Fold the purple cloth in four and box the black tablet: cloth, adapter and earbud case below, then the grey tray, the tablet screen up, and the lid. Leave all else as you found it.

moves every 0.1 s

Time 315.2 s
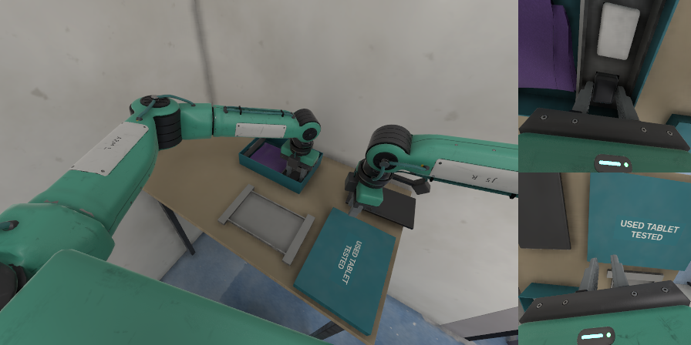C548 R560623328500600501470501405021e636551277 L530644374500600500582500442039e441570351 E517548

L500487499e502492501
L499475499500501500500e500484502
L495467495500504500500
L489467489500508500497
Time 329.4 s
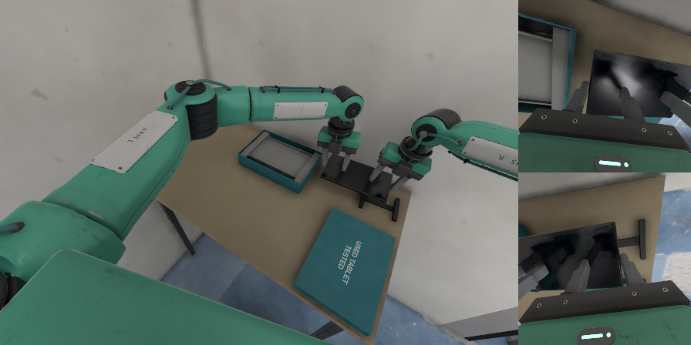C548 R587626354488599507585514449052e641555268 L557627372512599493585486449052e463561349 E517548

R452496524501501502500 L464497518
R452497525501501502500 L464498519499502498500e471500505
R452497525502501502500 L464498519
R452497524502501502500 L464497519499502498500
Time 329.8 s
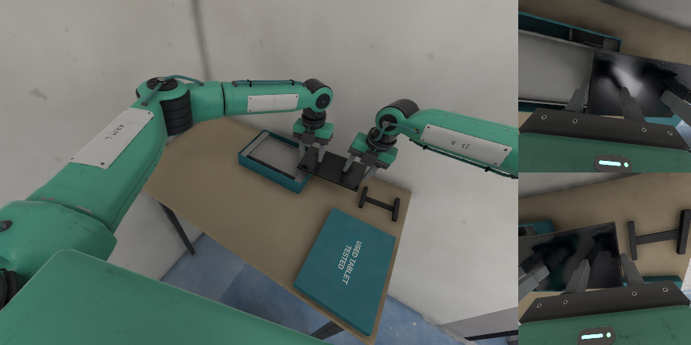C548 R570626364488599507584514447052e630556282 L540627382512599493584486448052e449561351 E517548

R452496524502501502500 L464497519
R451496525502501502500 L464497519498502498500e477502501
R452497525502501502500 L464497519498502498500e477501500
R452497524502501502507 L464497519499502498508e479501500
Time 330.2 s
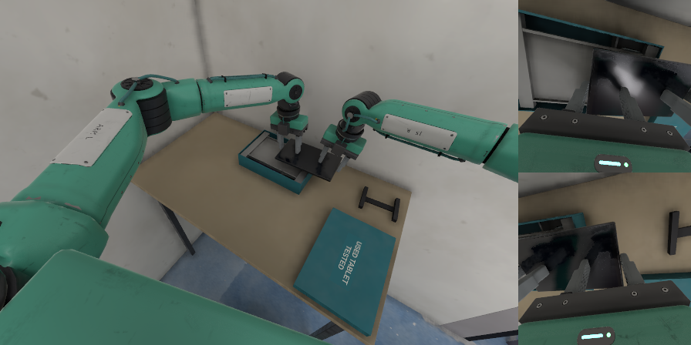C548 R553626374489599507583514446052e617557295 L523627392512599492583486446052e437560352 E517548

R452497524502502502500 L465498519499502498500e480502499
R453496524 L466497519499502498500
R456498522502501502500 L468499516499502498500
R461499520502501502500 L473501514
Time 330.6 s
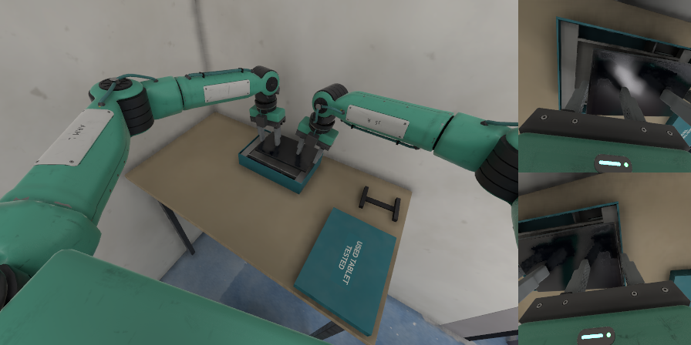C548 R536626383489599507582513444052e601558304 L507627402512599492582486444053e427561351 E517548

R473505513 L485507507
R484509506 L496510500499501499500
R492506502 L504506496
R495500501 L507500495
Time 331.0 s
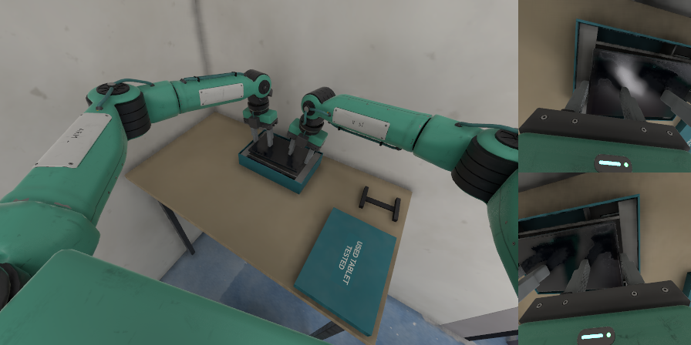C548 R532630385489599508582514444052e594561307 L503631405511599492582486444053e424563350 E517548

hold
hold
R496501500502501502500 L508501494499502498500
R498506499502502502500 L510505494499503498500
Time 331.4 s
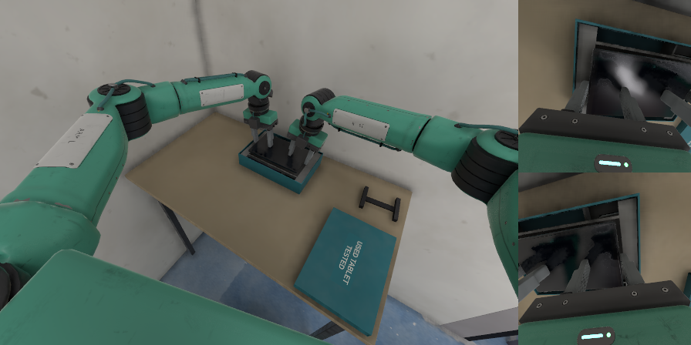C548 R532631385489599508581514443052e594561307 L503632405511599492581486443053e425563350 E517548

R498507499 L510506494
R497504500 L509504494
R495501500 L507501494
hold
